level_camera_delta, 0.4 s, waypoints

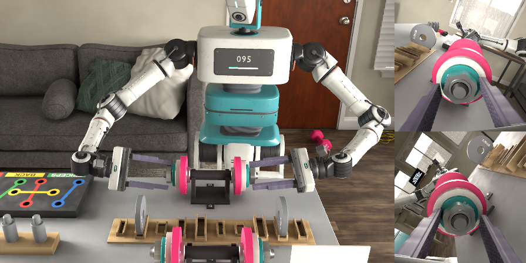R -96 675 1096, 99 14 -2, -14 88 -45, 65. L 172 673 1089, -99 14 1, -6 -50 86, 65. Base. Camera 752, 0 43 90, 100 0 0

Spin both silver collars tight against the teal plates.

R500499500426489502500 L500500500593488498500 B500500500
